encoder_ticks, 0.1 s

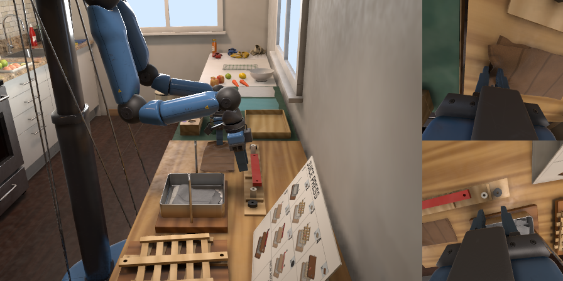R joints 22 3 102 3 -94 -7, 472 -365 157, 20 -4 -98, -25 -97 -2, 37. L joints -8 9 71 5 -80 -1, 475 139 21, -1 -9 -100, -15 -98 9, 19. Torso joints 842. Base. Camera 232 -1426 709, 12 91 -40, 99 -14 -3
2300,2086,3210,2077,981,1968,37,1955,2152,2858,2107,1136,2032,19,842,0,0,2048

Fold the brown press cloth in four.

2300,2086,3210,2077,981,1968,37,1972,2154,2854,2107,1136,2016,23,842,0,0,2048
